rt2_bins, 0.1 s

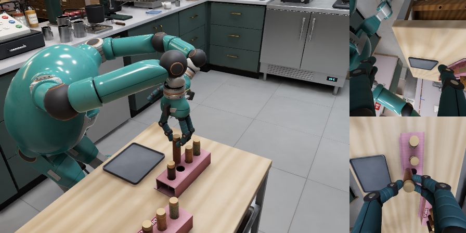R 567 -387 990, 0 0 -100, 87 -48 0, 17, tips 0 -17 145, 12 17 146, -12 17 146. L 482 -101 937, -51 -53 -67, 81 -57 -17, 126, tips 0 75 145, 12 -74 147, -12 -74 147. Base. Camera 671 -1083 1491, -13 85 -52, 99 13 -3

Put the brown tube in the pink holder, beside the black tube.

0 133 122 128 128 128 128 252 128 128 128 128 128 128 128 128 128 128 128 128 128 128 128 0 128 128 128 128 128 128 128 128 128 128 128 128
